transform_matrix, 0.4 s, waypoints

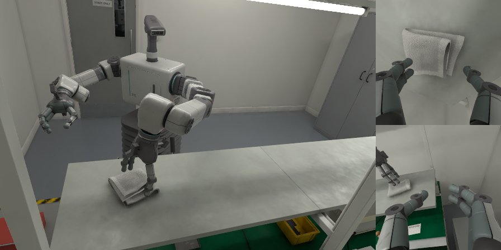R 700 96 1265, 69 68 -27, 67 -73 -12, 40, tips 0 -29 146, 12 28 146, -12 28 147. L 701 443 1207, 13 -15 -98, 36 93 -10, 100, tips 0 59 146, 12 -58 147, -12 -58 147. Camera 1127 786 1700, -80 -37 -48, -47 88 11
right matrix: 0.278 0.673 0.685 0.700 0.099 -0.730 0.677 0.096 0.956 -0.120 -0.269 1.265; gripper: 0.040; thumb: 0.000 -0.029 0.146; index: 0.012 0.028 0.146; middle: -0.012 0.028 0.147
left matrix: -0.925 0.358 0.127 0.701 0.338 0.928 -0.155 0.443 -0.174 -0.100 -0.980 1.207; gripper: 0.100; thumb: 0.000 0.059 0.146; index: 0.012 -0.058 0.147; middle: -0.012 -0.058 0.147

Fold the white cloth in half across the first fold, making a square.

right matrix: 0.277 0.674 0.685 0.700 0.098 -0.729 0.678 0.096 0.956 -0.120 -0.268 1.265; gripper: 0.041
left matrix: -0.926 0.357 0.119 0.696 0.324 0.917 -0.233 0.433 -0.193 -0.177 -0.965 1.197; gripper: 0.101; thumb: 0.000 0.060 0.145; index: 0.012 -0.059 0.147; middle: -0.012 -0.058 0.146
